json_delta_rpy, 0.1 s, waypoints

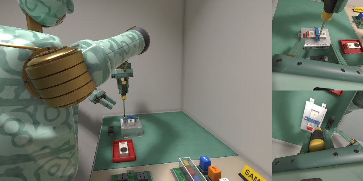R 483 108 220, -1 -6 -100, -100 1 1, 29. L 441 164 142, 55 -62 -56, -75 -67 0, 70. Base. Camera -21 -577 388, 64 74 -19, 75 -66 -3

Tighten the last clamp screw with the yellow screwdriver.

{"right": {"position": {"x": 0.0, "y": 0.0, "z": 6.0}, "rotation": {"roll": -0.4, "pitch": -0.1, "yaw": -10.0}, "grip": 0.00}, "left": {"position": {"x": -0.4, "y": -0.6, "z": 0.1}, "rotation": {"roll": 0.2, "pitch": 0.2, "yaw": 0.2}}, "base": {"forward": 0.2, "left": 0.3, "turn_left": 0.0}}
